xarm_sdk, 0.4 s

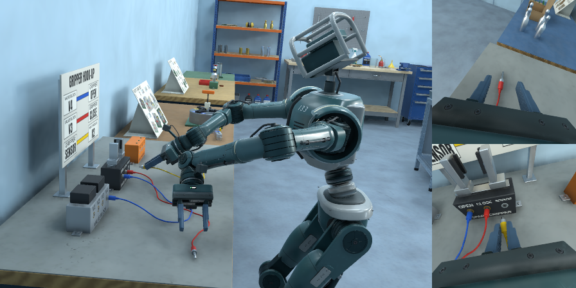R 655 -33 62, 81 5 -58, 7 -100 1, 13. L 446 479 66, -13 79 -60, 99 17 0, 53. Base. Camera 387 1661 608, 1 -97 -25, -100 -3 7
right.set_servo_cartesian([654.6, -32.6, 62.2, 179.0, -54.4, 4.8])
right.set_gripper_position(97)
left.set_servo_cartesian([445.6, 479.2, 66.1, -179.8, -53.2, 99.3])
left.set_gripper_position(412)
base.move(0.0, 0.0, 0.0)

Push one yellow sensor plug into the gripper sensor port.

right.set_servo_cartesian([672.0, -35.3, 51.8, 179.1, -54.5, 0.0])
right.set_gripper_position(4)
left.set_servo_cartesian([445.6, 479.1, 66.1, -179.8, -53.2, 99.3])
base.move(0.1, 0.0, 0.0)
